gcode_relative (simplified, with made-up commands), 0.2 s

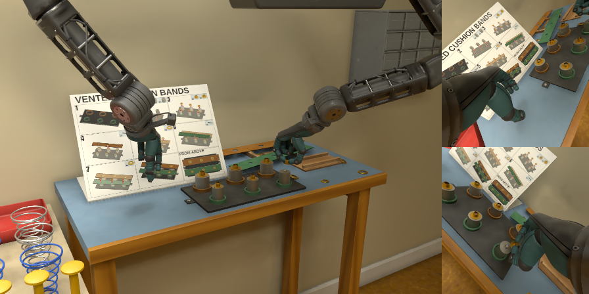R 144 -64 69, 3 2 -100, 90 43 4, 3, tips 18 34 106, 18 59 108, 6 44 70, -10 41 62. L 112 332 110, -1 -1 -100, -94 34 0, 51, tips 15 -14 125, 24 -80 125, 7 -80 125, -10 -40 66. Base. Camera -888 511 500, 89 -32 -31, -34 -94 0

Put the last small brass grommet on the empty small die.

T1 G91 G1 X-2.4 Y4.3 Z-4.5 A0.0 B0.0 C0.0 S0.1
T1 M100 (thumb) -1.4 1.3 -0.5
T2 G91 G1 X0.0 Y0.0 Z0.0 A0.0 B0.0 C0.0 S51.0
